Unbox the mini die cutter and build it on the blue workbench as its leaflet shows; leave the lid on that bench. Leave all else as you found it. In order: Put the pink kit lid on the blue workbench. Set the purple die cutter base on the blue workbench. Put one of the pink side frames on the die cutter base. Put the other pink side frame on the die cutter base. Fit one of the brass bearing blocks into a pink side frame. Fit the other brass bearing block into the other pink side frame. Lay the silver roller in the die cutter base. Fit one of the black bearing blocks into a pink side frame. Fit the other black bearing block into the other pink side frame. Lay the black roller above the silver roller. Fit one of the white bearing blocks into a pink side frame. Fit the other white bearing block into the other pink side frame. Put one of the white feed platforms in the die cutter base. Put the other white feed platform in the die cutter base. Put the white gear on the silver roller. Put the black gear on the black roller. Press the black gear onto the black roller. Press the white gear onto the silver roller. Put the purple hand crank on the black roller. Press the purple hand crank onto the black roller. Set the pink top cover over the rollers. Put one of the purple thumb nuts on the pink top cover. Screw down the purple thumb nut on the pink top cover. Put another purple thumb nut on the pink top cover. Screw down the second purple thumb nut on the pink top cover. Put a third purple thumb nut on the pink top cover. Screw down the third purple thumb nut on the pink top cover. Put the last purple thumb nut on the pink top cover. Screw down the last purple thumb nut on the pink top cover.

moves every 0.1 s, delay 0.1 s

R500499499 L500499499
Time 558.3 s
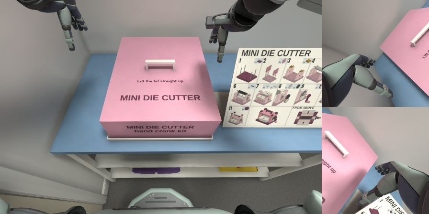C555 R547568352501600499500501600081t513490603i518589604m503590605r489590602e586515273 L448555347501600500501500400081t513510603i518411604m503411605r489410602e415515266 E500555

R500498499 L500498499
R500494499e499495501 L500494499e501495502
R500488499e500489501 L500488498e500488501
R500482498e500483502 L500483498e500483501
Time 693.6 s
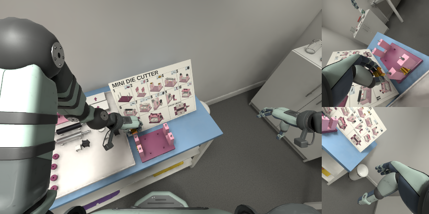C555 R605626316501600501465500594081t513490603i518589604m504590605r490590602e629585231 L481648321496600507409499459021t513476604i518442605m503443605r489447602e459533298 E500555

L551500507503500500500e514500498
L550500507503500501500e511503499
L548499507503500501500e511505500
L542501506e507510504
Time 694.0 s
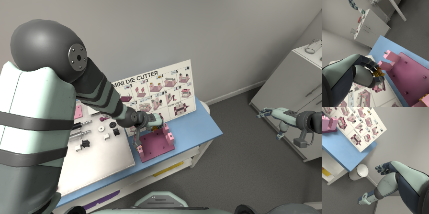C555 R605626316501600501465500594081t513490603i518589604m504590605r490590602e629585231 L503648325495599511409500459021t513476604i518442605m503443605r489447602e465534297 E500555

L527508503502500500500e502516509
L512513501e502516509
Le502510505
L499502499
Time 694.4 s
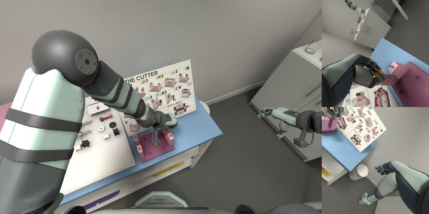C555 R605626316501600501465500594081t513490603i518589604m504590605r490590602e629585231 L513652326494599513409500459021t513476604i518442605m503443605r489447602e465540300 E500555

hold
hold
hold
hold
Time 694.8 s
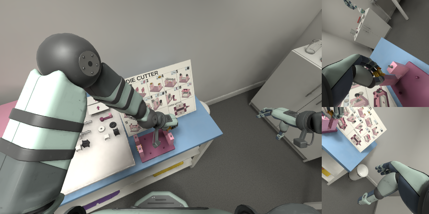C555 R605626316501600501465500594081t513490603i518589604m504590605r490590602e629585231 L514652326494599513409500459021t513476604i518442605m503443605r489447602e466540300 E500555

hold
hold
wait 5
Lt501490497m501505498
L499500499
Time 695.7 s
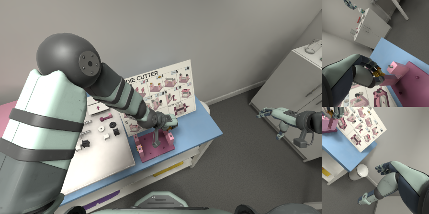C555 R605626316501600501465500594081t513490603i518589604m504590605r490590602e629585231 L514652326494599513409500459021t513476604i518443605m503443605r489447602e466540300 E500555

L499502498500501500500
L498504498
L498505498500501501500
L499505498500502501500
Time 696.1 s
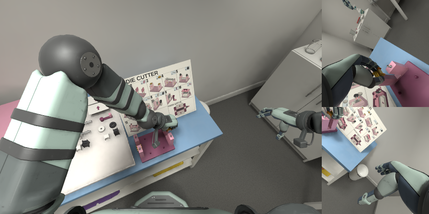C555 R605626316501600501465500594081t513490603i518589604m504590605r490590602e629585231 L513654326494599513408500460021t513476604i518443605m504443604r489447602e466541301 E500555

L499505498
L499505498501501500500
L499505499501501500500
L499505498
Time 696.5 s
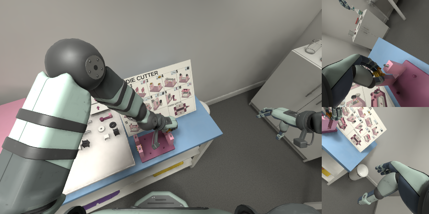C555 R605626316501600501465500594081t513490603i518589604m504590605r490590602e629585231 L513656326494599514407499462021t513476604i518443605m504443604r489447602e466543302 E500555

L500504497500501500500e497506503
L500503497e493507504
L499502499497500498500e489507505
L498502499494500497500e486508506
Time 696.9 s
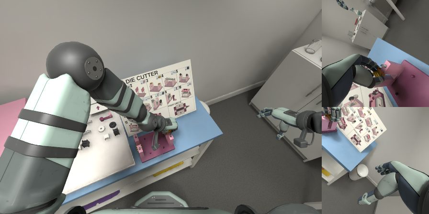C555 R605626316501600501465500594081t513490603i518589604m504590605r490590602e629585231 L514658325495599512407500463021t513476604i518443605m504443604r489447602e464545303 E500555

L497502500492500496500
L498503501492500496500
L498504501495500498500
L499504500498500499500
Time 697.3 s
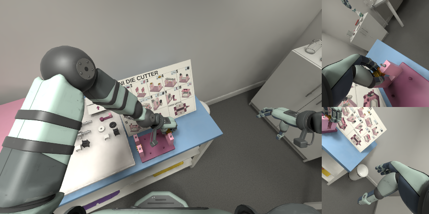C555 R605626316501600501465500594081t513490603i518589604m504590605r490590602e629585231 L514659326499600502407500463021t513476604i518443605m504443604r489447602e459549305 E500555

L499502499t502489498m500504499r500502499
hold
L498499499500500500500
hold
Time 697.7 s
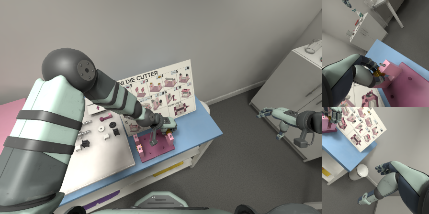C555 R605626316501600501465500594081t513490603i518589604m504590605r490590602e629585231 L513660325500600501407500463021t514476605i518443605m504443605r489447602e458550305 E500555

L499499499
L499504499
L499513499
L498519499
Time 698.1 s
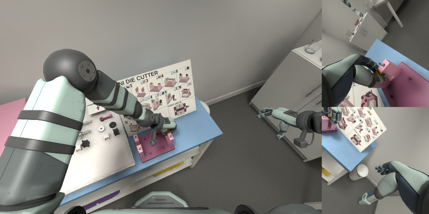C555 R605626316501600501465500594081t513490603i518589604m504590605r490590602e629585231 L513663326500600501407500463021t514476605i518443605m504443605r489447602e459552306 E500555

L498522499t500489497r500501500
L498521500
L499518499
L499513499
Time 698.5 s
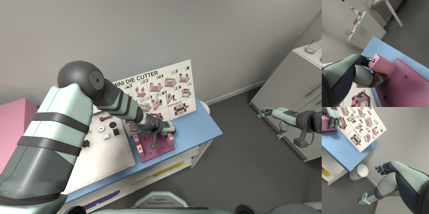C555 R605626316501600501465500594081t513490603i518589604m504590605r490590602e629585231 L513672326499600501407500463021t513476605i518443605m504443605r489447602e460560308 E500555

L499509499
L499505499
hold
hold
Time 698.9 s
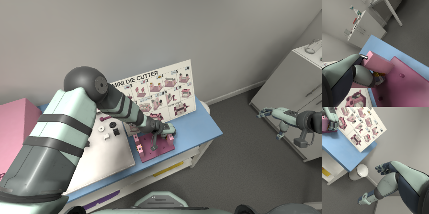C555 R605626316501600501465500594081t513490603i518589604m504590605r490590602e629585231 L513674326500600501407500463021t513476605i518443605m504443605r489447602e460563308 E500555

hold
L498500499t500493498i499504499m500503499
Lt500499500i500501500m500501500r500501500
Lt500501500i500499500m500499500r500499500
hold
Lt500501500i500499500m500499500r500498500
Lt500501500i500499500m500499500
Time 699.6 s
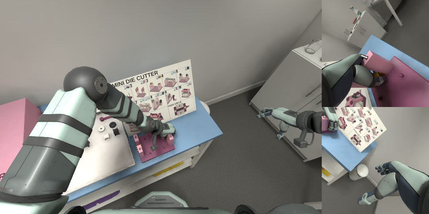C555 R605626316501600501465500594081t513490603i518589604m504590605r490590602e629585231 L513675326499600501407500463024t513478605i518441605m504441605r489445602e460563308 E500555

Lt500504500i500496500m500496500r500496500
Lt500503500i500497500r500497500
Lt500504500m500498500r500496500
L500499499r500496500
L500496499i500501500m500501500
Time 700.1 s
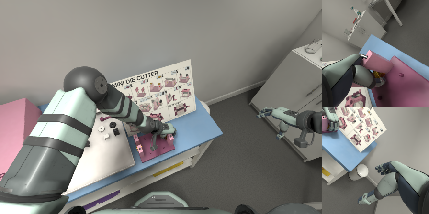C555 R605626316501600501465500594081t513490603i518589604m504590605r490590602e629585231 L513675326499600501407500463031t513481605i518438605m504438605r489441602e460563308 E500555

L500488499
L499479499
L499471499
L499466499
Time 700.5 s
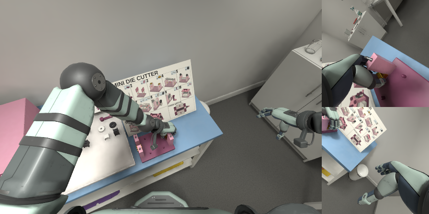C555 R605626316501600501465500594081t513490603i518589604m504590605r490590602e629585231 L513669326499600501407500463031t513482605i518439605m504439605r489439602e460555307 E500555

L499465499500499500500
L499469499
L499475499
L499483499
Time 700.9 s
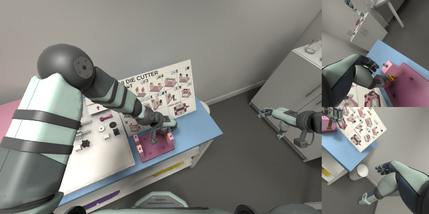C555 R605626316501600501465500594081t513490603i518589604m504590605r490590602e629585231 L513655326499600501407500462031t513483605i518439605m504439605r489439602e458544303 E500555

L499492499
hold
hold
hold
hold
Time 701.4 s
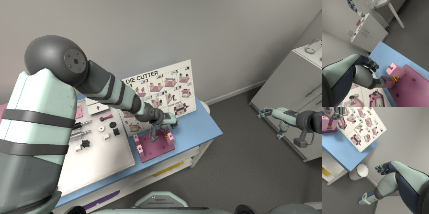C555 R605626316501600501465500594081t513490603i518589604m504590605r490590602e629585231 L513652326499600501407500462031t513483605i518439605m504439605r489439602e458542303 E500555

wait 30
L491491498500497499500t500501500i500499500m500499500r500499500
L480483499500494499500t500504500i500496500m500495500r500495500
L463485499500489500500t500505500i500495500m500494500r500494500e473485494
L450493499500484500500
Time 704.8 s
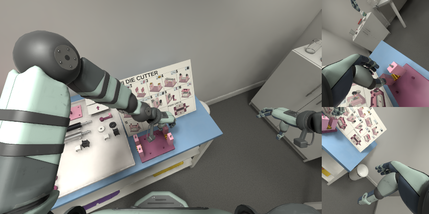C555 R605626316501600501465500594081t513490603i518589604m504590605r490590602e629585231 L508648326500600501410500457035t513484605i518437605m504436605r489436602e451537301 E500555

L445498499500482499500
L443499499500481499500
L443500499500481500500
L444500499500481500500
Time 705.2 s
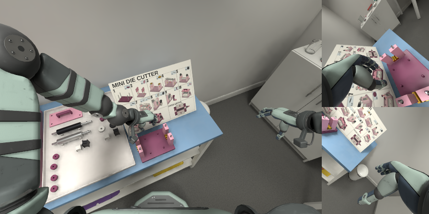C555 R605626316501600501465500594081t513490603i518589604m504590605r490590602e629585231 L484647326500600501425501434041t513487605i518434605m504433605r489433602e436534298 E500555

L444499499500481500500
L443499500500481500500
L443500499500482500500
L443500499500482500500
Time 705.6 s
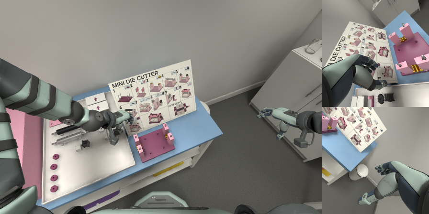C555 R606626316501600501465500594081t513490603i518589604m504590605r490590602e629585231 L460647327500600501447501415041t513487605i518434605m504433605r489433602e420533291 E500555

L443500499500481500500
L444501500500481500500
L445505500500482500500
L445509499500482500500
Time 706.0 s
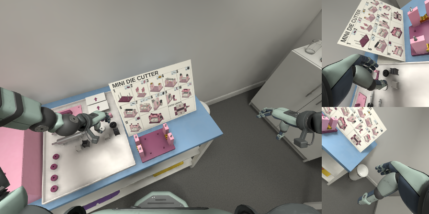C555 R606626316501600501465500594081t513490603i518589604m504590605r490590602e630585231 L436647327500600501472501404041t513487605i518434605m504433605r489433602e409534284 E500555

L446514500500482500500e477515489
L447519500500482500500
L449524499500483500500
L451526499500484500500
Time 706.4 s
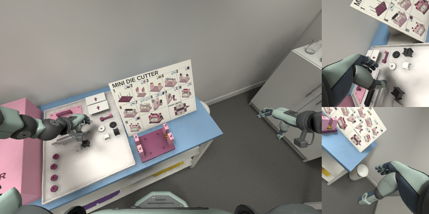C555 R606626316501600501465500594081t513490603i518589604m504590605r490590602e630585231 L413654328500600500499500400041t513487605i518434605m504433605r489433602e400542280 E500555

L453526500500485500500
L456524500501485500500
L465519499501488500500
L475513499500492500500
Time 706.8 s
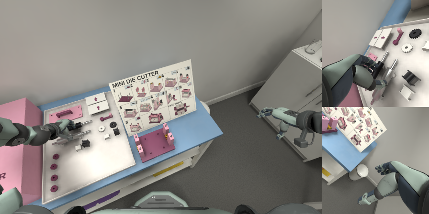C555 R606626316501600501465500594081t513490603i518589604m504590605r490590602e630585231 L394665328500600501521500402041t513487605i518434605m504433605r489433602e394552279 E500555

L487506500500496500500
L496502499
L500500499
hold
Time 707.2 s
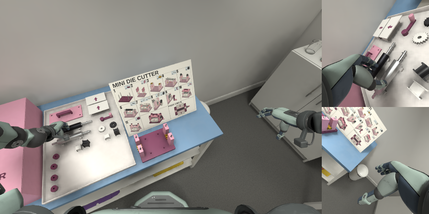C555 R606626316501600501465500594081t513490603i518589604m504590605r490590602e630585231 L389668328500600500526500404041t513487605i518434605m504433605r489433602e394554279 E500555

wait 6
L500499499
hold
hold
hold
L500509500
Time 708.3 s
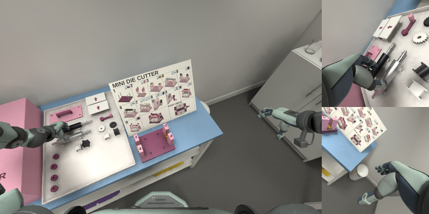C555 R606626316501600501465500594081t513490603i518589604m504590605r490590602e630585231 L389668328500600501526500403041t513487605i518434605m504433605r489433602e394554280 E500555

L500518501
L499521500
L499519500
L500517500
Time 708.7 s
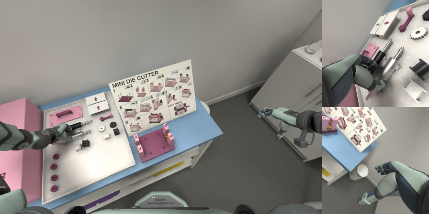C555 R606626316501600501465500594081t513490603i518589604m504590605r490590602e630585231 L389676328500600500526500404041t513487605i518434605m504433605r489433602e394561282 E500555

L500515499
L500509499
hold
hold
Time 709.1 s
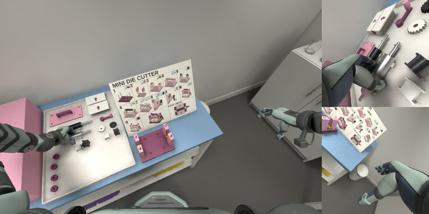C555 R606626316501600501465500594081t513490603i518589604m504590605r490590602e630585231 L389681329500600501526500404041t513487605i518434605m504434605r489433602e394566284 E500555

Lt500496500i500501501m499501501r500502500
Lt500493500i500505501m500504501r500505500
Li500505500m500504500
Lt500495500i500506500m500505500r500505500
Lt500500499i500507500m500506500r500505500
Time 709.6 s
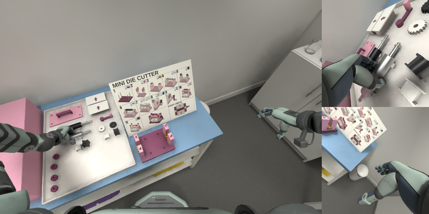C555 R606626316501600501465500594081t513490603i518589604m504590605r490590602e630585231 L389681329500600500526500404032t513482605i518438606m504438605r489437602e394566284 E500555

Li500506500r500505500
Lt500501500i500507500m500505500r500505500
Li500502499m500506499r500505500
Lt500501500m500506500r500505500
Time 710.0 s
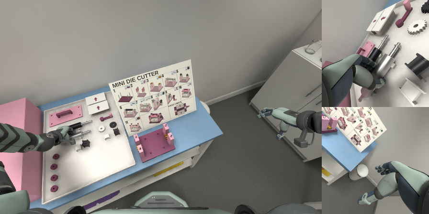C555 R606626316501600501465500594081t513490603i518589604m504590605r490590602e630585231 L389681329500600501526500404027t513483604i518443606m504444606r489443602e394566284 E500555

Lt500499500i500504499m500501500r500505500
Lt500492498i500508498m500501499r500506500
Lt501485497i499512498m500503498
Lt501482496i499513497m500505498r501503499
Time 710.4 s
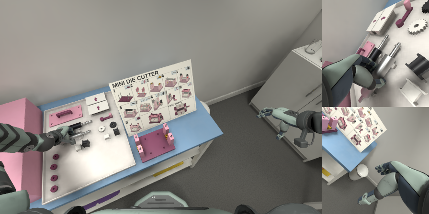C555 R606626316501600501465500594081t513490603i518589604m504590605r490590602e630585231 L389681328500600500526500404025t513482604i518444606m503445605r489448603e395566283 E500555

Lm500505498r501504498
Lt501482496i500513496m500505498
hold
Lr500503499
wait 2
L501490498
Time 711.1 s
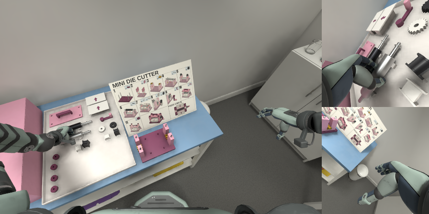C555 R606626316501600501465500594081t513490603i518589604m504590605r490590602e630585231 L389681328500600500526500404023t513481604i518446606m503446605r489448602e395566283 E500555

L502480498
L510474499500499500500
L520473498500498500500
L533475497500497500500e507478501
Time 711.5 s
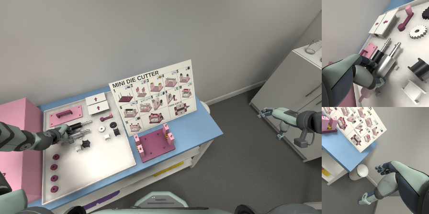C555 R606626316501600501465500594081t513490603i518589604m504590605r490590602e630585231 L392673328501600500527500404023t513482605i518446606m503447605r489448602e395557282 E500555

L542477496500496501500e511480505
L548477496500495501500
L548477496500495500500
L548477495500495500500m500503499
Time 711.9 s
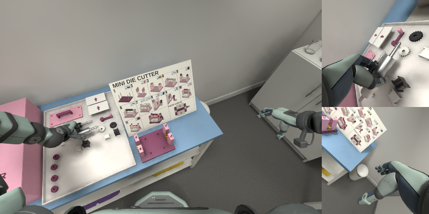C555 R606626316501600501465500594081t513490603i518589604m504590605r490590602e630585231 L410664327500600500533500406023t513482605i518446606m503447605r489448602e402548286 E500555

L548477495500496500500
L547477495500496500500
L546477496500495500500
L546478496500495500500
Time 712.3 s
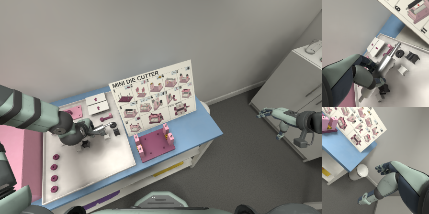C555 R606626316501600501465500594081t513490603i518589604m504590605r490590602e630585231 L430655325500600500538500408023t513482605i518446606m503446605r489448602e419540295 E500555

L543479495500495500500
L534483496500496500500
L523488497500497500500
L511493497500498500500
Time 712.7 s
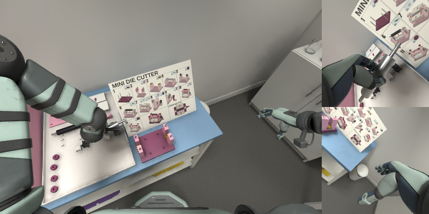C555 R605626316501600501465500594081t513490603i518589604m504590605r490590602e629585230 L447647323500600500543500410023t513482605i518446606m503446605r489448602e438535299 E500555

hold
hold
hold
hold
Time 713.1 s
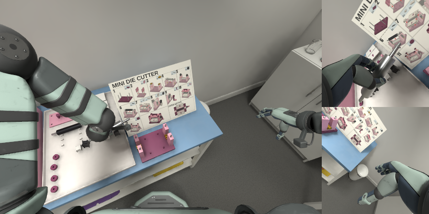C555 R605626316501600501465500594081t513490603i518589604m504590605r490590602e630585231 L449647323500600500544500410023t513482605i518446606m503446605r489448602e441535299 E500555

B498498494
Lt500482495m501503500r501503499 B494492479
B489485461
B486479449
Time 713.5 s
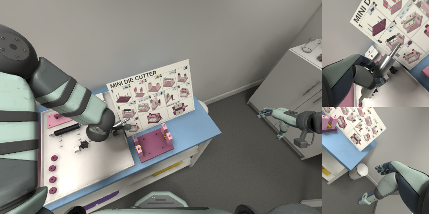C555 R606626315501600500465500594081t513490603i518589604m504590605r490590602e633585226 L450647322500600500544500410023t513482605i518446606m504446605r489448602e445535298 E500555

L505496497 B484478446
B486481452
B490487466
B496494485
